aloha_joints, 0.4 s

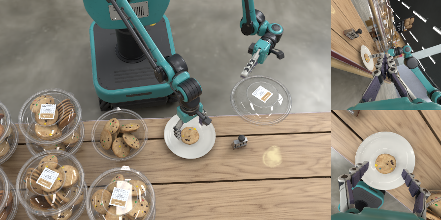R joints -26 77 109 0 83 0, 737 171 62, 11 5 -99, 44 -90 0, 97. L joints 47 71 161 94 90 -6, 584 405 168, 74 -67 8, -12 -2 99, 0. Torso joints 11. Camera 1351 -24 1435, -46 7 -89, 15 99 0
[0.828, 1.234, 2.818, 1.648, 1.567, -0.102, 0.00, -0.459, 1.341, 1.905, -0.004, 1.442, -0.001, 0.84, 0.011]

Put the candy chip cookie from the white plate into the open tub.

[0.828, 1.235, 2.818, 1.649, 1.567, -0.103, 0.00, -0.459, 1.406, 1.943, -0.006, 1.439, -0.001, 0.84, 0.011]
